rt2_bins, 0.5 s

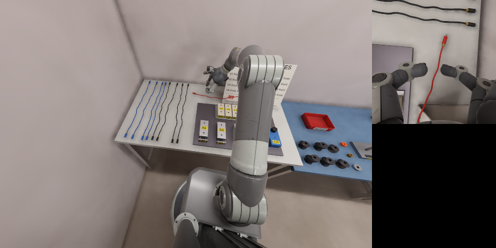R 735 180 933, 2 49 -87, 99 10 8, 23, tips 0 -24 158, 30 124 157, 0 22 160, -30 124 157. Base. Head 13 57. Camera 9 172 1547, 53 12 -84, 22 -98 0

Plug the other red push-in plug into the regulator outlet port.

0 150 162 90 147 132 87 216 128 128 128 128 128 128 128 128 128 128 128 128 128 128 128 128 128
